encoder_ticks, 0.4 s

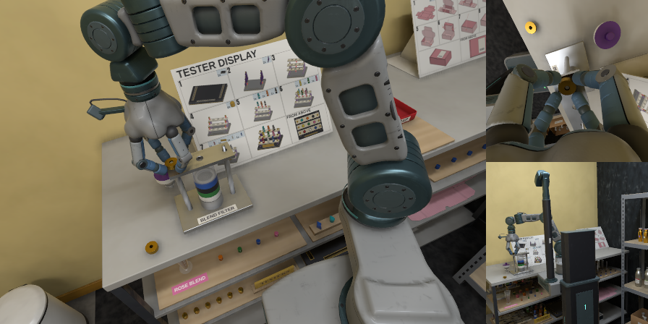R joints 15 -79 16 83 2 80 115, 399 312 183, 1 0 -100, 60 -80 0, 31, tips 0 -25 156, 25 0 157, 0 24 156, -25 0 156. Torso joints 572. Base. Camera -35 208 553, 72 -7 -69, -20 -97 -11
2221,1150,2235,2996,2066,2959,3361,31,0,-25,156,25,0,157,0,24,156,-25,0,156,572,0,0,2048

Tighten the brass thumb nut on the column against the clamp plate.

2218,1153,2234,2994,2064,2962,3245,31,0,-25,156,25,0,157,0,25,156,-25,0,156,572,0,0,2048
